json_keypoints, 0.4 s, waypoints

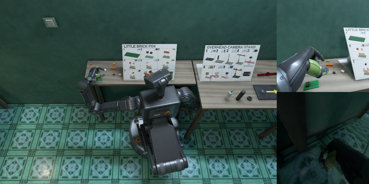R 230 -464 38, 28 18 -94, 32 -94 -9, 4, tips 15 33 124, 16 60 126, 7 44 65, -10 41 59, -21 40 53. L 301 392 888, 33 -71 -62, -88 1 -47, 16, tips 15 -25 125, 15 -69 126, 6 -43 74, -10 -40 66, -21 -39 59. Base. Camera -717 323 2108, 53 -11 -84, -21 -98 0
{"right": {"points": [196.4, -485.7, 150.6, 226.7, -452.6, 38.7, 234.3, -474.9, 36.7], "thumb": [15.3, 33.1, 124.1], "index": [15.5, 59.6, 125.9], "middle": [6.7, 43.9, 65.2], "ring": [-9.7, 41.2, 58.6], "little": [-21.4, 40.4, 53.0]}, "left": {"points": [261.0, 476.7, 963.3, 284.6, 391.8, 879.9, 316.7, 391.5, 897.1], "thumb": [14.9, -24.6, 125.0], "index": [15.5, -68.7, 125.5], "middle": [6.2, -43.4, 73.9], "ring": [-10.1, -40.0, 66.0], "little": [-21.1, -39.4, 59.1]}, "base": [0.0, 0.0, 0.000]}

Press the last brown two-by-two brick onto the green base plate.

{"right": {"points": [206.4, -493.5, 154.9, 236.2, -470.3, 40.5, 243.2, -489.0, 40.3], "thumb": [16.7, 41.0, 122.1], "index": [16.5, 53.5, 124.0], "middle": [6.6, 43.9, 64.7], "ring": [-9.8, 41.5, 58.5], "little": [-21.2, 40.7, 52.5]}, "left": {"points": [261.2, 476.7, 963.3, 284.8, 391.9, 879.7, 316.9, 391.6, 897.0], "thumb": [15.0, -24.7, 125.0], "index": [15.3, -69.3, 126.4], "middle": [6.2, -43.5, 74.1], "ring": [-10.2, -40.8, 66.1], "little": [-21.4, -39.7, 58.6]}, "base": [-0.1, 0.2, 0.000]}
